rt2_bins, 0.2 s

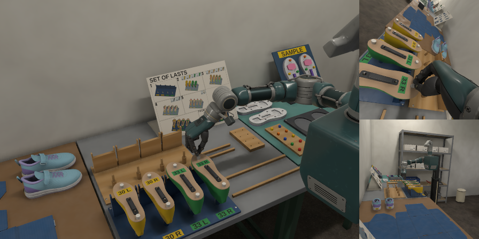R 511 133 144, -1 -1 -100, 36 93 -1, 0, tips 15 42 123, 24 50 125, 6 50 125, -10 43 56, -22 42 51. Base. Camera -243 702 880, 71 -46 -53, -56 -83 -3

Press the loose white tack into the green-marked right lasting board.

0 119 113 153 128 128 128 142 127 94 133 132 158 133 130 160 133 128 127 131 127 128 130 128 128 128
